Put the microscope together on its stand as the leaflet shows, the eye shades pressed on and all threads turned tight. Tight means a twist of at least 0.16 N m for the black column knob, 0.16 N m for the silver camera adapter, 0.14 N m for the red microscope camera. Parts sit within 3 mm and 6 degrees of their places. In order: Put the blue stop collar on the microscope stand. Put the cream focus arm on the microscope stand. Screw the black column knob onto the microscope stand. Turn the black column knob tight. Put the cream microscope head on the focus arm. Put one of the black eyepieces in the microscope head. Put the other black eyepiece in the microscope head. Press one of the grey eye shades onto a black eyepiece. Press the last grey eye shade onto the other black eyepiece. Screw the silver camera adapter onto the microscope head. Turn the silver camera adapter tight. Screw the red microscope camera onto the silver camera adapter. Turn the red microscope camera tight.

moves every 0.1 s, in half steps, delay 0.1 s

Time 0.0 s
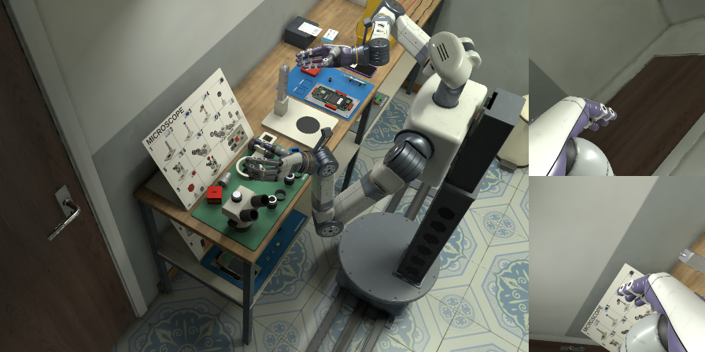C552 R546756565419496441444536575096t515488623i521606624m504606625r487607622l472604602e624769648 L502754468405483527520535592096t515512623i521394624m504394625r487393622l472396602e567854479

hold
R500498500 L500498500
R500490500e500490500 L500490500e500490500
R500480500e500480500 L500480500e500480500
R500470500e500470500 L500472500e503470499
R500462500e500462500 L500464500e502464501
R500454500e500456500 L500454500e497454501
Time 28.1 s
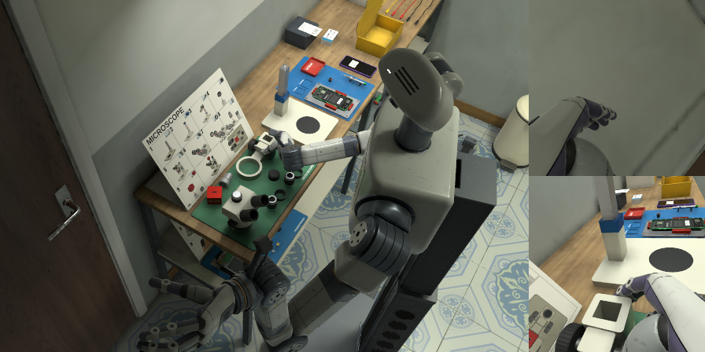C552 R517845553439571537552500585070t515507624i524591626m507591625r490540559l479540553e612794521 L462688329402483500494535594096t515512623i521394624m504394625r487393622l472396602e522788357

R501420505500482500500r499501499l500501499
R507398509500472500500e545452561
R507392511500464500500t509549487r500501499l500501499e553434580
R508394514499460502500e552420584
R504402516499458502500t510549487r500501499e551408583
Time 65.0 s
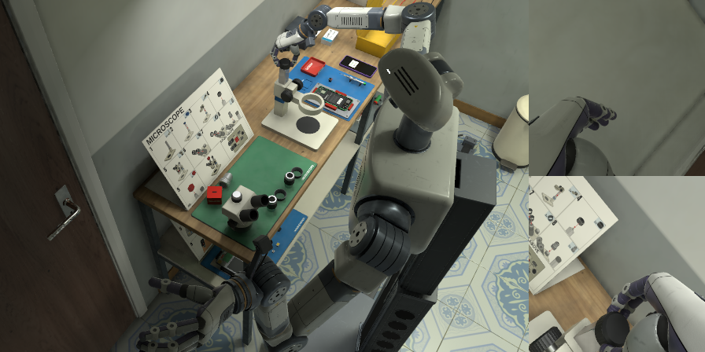C552 R529791604501600500403501524032t514522624i524569625m506570625r490542557l478541551e623719566 L462688329402483500494535594096t515512623i521394624m504394625r487393622l472396602e522788357

R503500499500572500500
R501500498501574498500
R501500498501582498500t504516497i498490498r500501499
R501500498501590498500
R501500498501602498500
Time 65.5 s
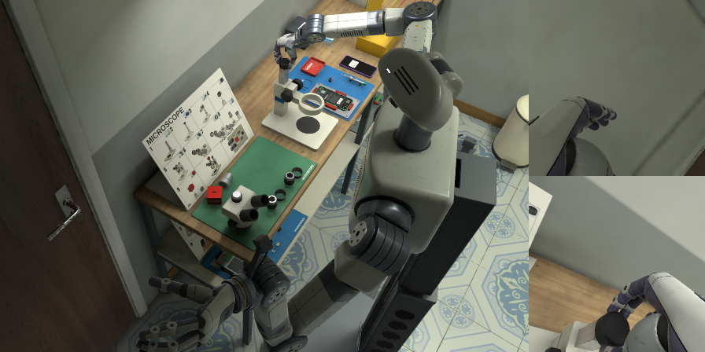C552 R529791604500600499435501576032t514522624i524569625m506570625r490542556l478542551e623719566 L462688329402483500494535594096t515512623i521394624m504394625r487393622l472396602e522788357

R501500498502614497500
R501500498502618497500e401508518 Le500498500
R498502499502620497500
R498500499501620498500
R499502497499622497500
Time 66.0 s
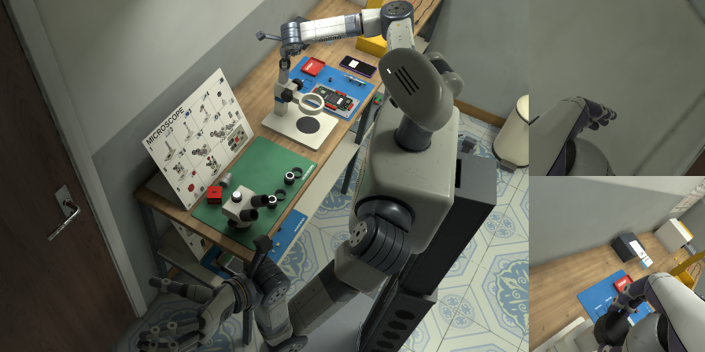C552 R529791604499600500521500598032t516522625i523569626m506570625r490543556l478542551e605721569 L463688329402483500494535594096t515512623i521394624m504394625r487393622l472396602e521788357

R499500497499620497500t502517496e391504496
R498500499499622497500
R498500499499620497500
R498500499499622497500
R498500499498622499500
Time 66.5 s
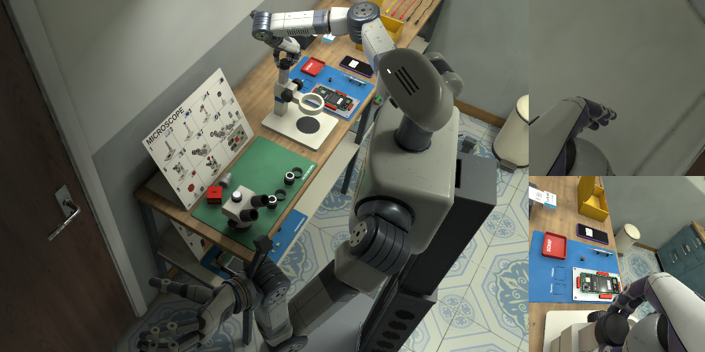C552 R529791604499600501594500535032t515522624i523569626m506570625r490543556l478542551e581723568 L463688329402483500494535594096t515512623i521394624m504394625r487393622l472396602e522788357

R498500499498620499500
R498500499498588499500
R498500499498546499500
hold
hold
